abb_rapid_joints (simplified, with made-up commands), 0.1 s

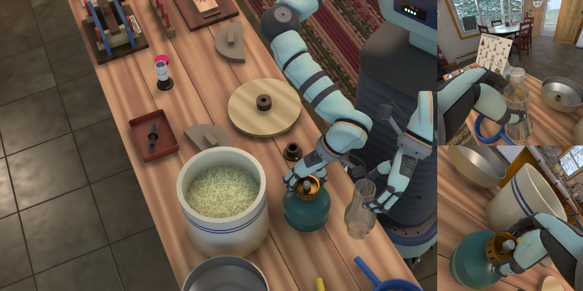R joints 93 22 -89 80 93 -111 157, 558 -7 128, 0 0 -100, 77 -63 0, 55, tips 11 4 104, 17 72 105, 3 71 106. L joints 52 24 -10 114 148 128 -143, 595 164 314, 41 -49 -77, -76 -65 1, 36, tips 13 -14 105, 17 -63 105, 3 -62 106. Torso joints 243. Base. Camera 1182 441 1367, -38 -45 -81, -66 75 -10
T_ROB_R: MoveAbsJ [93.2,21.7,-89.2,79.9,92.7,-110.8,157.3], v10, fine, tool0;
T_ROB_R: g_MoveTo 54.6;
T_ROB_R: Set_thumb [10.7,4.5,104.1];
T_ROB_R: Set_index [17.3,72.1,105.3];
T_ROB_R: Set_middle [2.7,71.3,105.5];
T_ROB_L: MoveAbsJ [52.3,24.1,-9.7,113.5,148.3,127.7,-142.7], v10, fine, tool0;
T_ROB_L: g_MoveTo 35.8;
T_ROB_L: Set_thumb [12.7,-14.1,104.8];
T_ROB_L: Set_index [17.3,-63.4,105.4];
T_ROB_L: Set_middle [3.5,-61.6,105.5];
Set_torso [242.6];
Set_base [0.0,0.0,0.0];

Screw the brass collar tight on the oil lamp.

T_ROB_R: MoveAbsJ [90.7,26.5,-87.4,86.7,82.7,-102.8,142.3], v300, fine, tool0;
T_ROB_R: g_MoveTo 61.3;
T_ROB_R: Set_thumb [11.2,-0.1,104.1];
T_ROB_R: Set_index [17.3,76.6,105.3];
T_ROB_R: Set_middle [2.7,76.3,105.5];
T_ROB_L: MoveAbsJ [52.4,24.2,-9.8,113.7,148.2,127.9,-142.7], v10, fine, tool0;
T_ROB_L: g_MoveTo 20.8;
T_ROB_L: Set_thumb [13.5,-25.7,102.5];
T_ROB_L: Set_index [17.8,-55.5,104.2];
T_ROB_L: Set_middle [3.5,-57.8,104.2];
Set_base [-0.2,0.0,0.0];
